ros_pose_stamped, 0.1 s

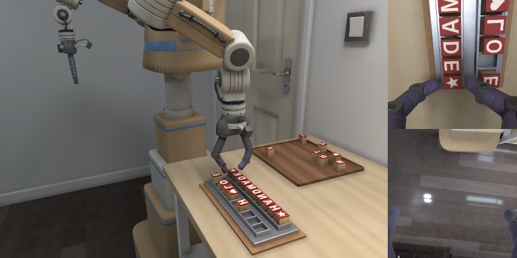R 388 -129 251, 0 0 -100, 0 100 0, 126, tips 0 -74 146, 0 74 147. L 54 522 56, 0 0 -100, 100 -8 0, 31, tips 0 24 146, 0 -24 146. Base. Camera 411 1083 395, -38 -86 -33, -91 42 -5
right_pose: {position: {x: 0.3878, y: -0.1292, z: 0.2514}, orientation: {x: 0.000, y: -1.000, z: 0.001, w: 0.001}}
right_gripper: {position: 0.1261}
right_thumb: {thumb_x: 0.0000, thumb_y: -0.0744, thumb_z: 0.1461}
right_index: {index_x: 0.0000, index_y: 0.0736, index_z: 0.1467}
left_pose: {position: {x: 0.0537, y: 0.5219, z: 0.0561}, orientation: {x: 0.733, y: 0.680, z: 0.001, w: 0.001}}
left_gripper: {position: 0.0313}
left_thumb: {thumb_x: 0.0000, thumb_y: 0.0243, thumb_z: 0.1457}
left_index: {index_x: 0.0000, index_y: -0.0237, index_z: 0.1465}
base: {forward: 0.0000, left: 0.0000, turn_left: 0.000}

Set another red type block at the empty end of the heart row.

right_pose: {position: {x: 0.3878, y: -0.1294, z: 0.2514}, orientation: {x: 0.000, y: -1.000, z: 0.000, w: 0.001}}
left_pose: {position: {x: 0.0492, y: 0.5226, z: 0.0734}, orientation: {x: 0.727, y: 0.686, z: 0.000, w: 0.001}}
left_gripper: {position: 0.0238}
left_thumb: {thumb_x: 0.0000, thumb_y: 0.0208, thumb_z: 0.1452}
left_index: {index_x: 0.0000, index_y: -0.0187, index_z: 0.1454}
